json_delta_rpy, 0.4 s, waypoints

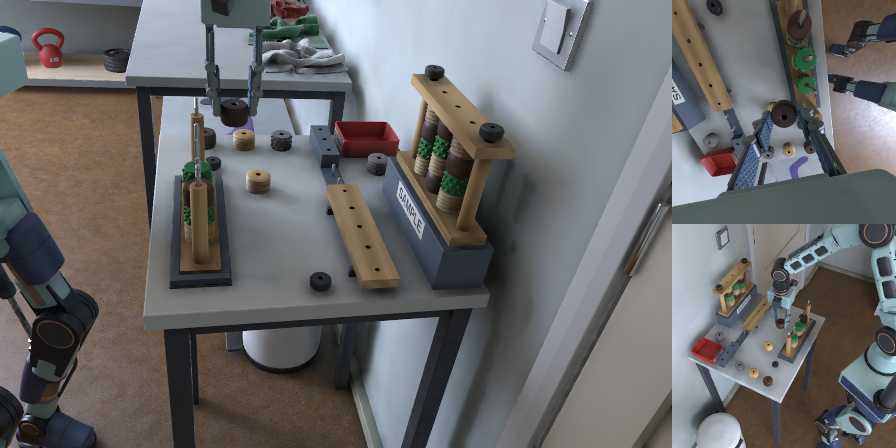R 455 156 187, 1 1 -100, -91 -41 -1, 41. Camera 726 -631 541, -9 82 -57, 98 19 11

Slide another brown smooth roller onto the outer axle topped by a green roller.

{"arm": {"position": {"x": -29.1, "y": -19.4, "z": 26.2}, "rotation": {"roll": -0.3, "pitch": 0.4, "yaw": -1.5}, "grip": 0.21}}
